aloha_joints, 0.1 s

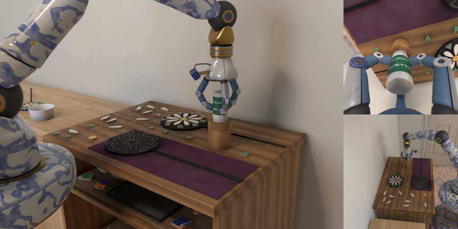R joints 29 38 -2 76 2 66 -77, 532 -270 105, 0 1 -100, 70 72 1, 35, tips 0 -28 133, 21 12 133, -21 12 133. Torso joints 489. Base. Camera -233 -760 391, 72 62 -31, 65 -76 -3
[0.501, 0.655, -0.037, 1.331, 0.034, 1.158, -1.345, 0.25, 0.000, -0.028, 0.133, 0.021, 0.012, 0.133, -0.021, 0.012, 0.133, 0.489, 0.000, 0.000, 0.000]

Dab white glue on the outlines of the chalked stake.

[0.501, 0.656, -0.037, 1.331, 0.034, 1.158, -1.345, 0.14, 0.000, -0.023, 0.131, 0.015, 0.008, 0.129, -0.015, 0.009, 0.129, 0.489, 0.000, 0.000, 0.000]
